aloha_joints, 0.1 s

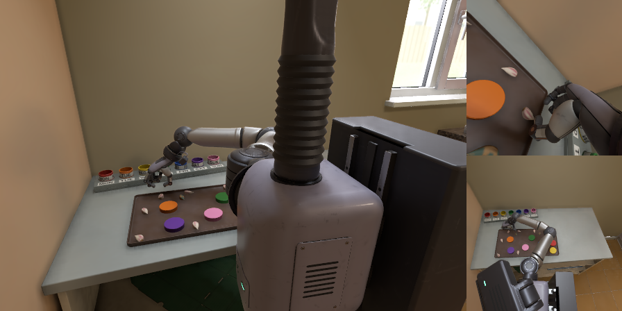R joints 94 123 85 101 -78 -54 -24, 298 -538 44, 0 1 -100, 100 -5 -1, 15, tips 14 20 90, 14 59 92, 5 36 63, -8 34 55. Torso joints 730. Base. Camera 193 301 461, -17 -92 -35, -98 18 0
[1.641, 2.147, 1.477, 1.760, -1.366, -0.946, -0.418, 0.19, 0.014, 0.020, 0.090, 0.014, 0.059, 0.092, 0.005, 0.036, 0.063, -0.008, 0.034, 0.055, 0.730, 0.000, 0.000, 0.000]

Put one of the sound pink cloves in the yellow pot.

[1.642, 2.155, 1.438, 1.766, -1.376, -0.901, -0.421, 0.18, 0.014, 0.020, 0.090, 0.014, 0.059, 0.092, 0.005, 0.036, 0.062, -0.008, 0.034, 0.055, 0.730, 0.000, 0.000, 0.000]
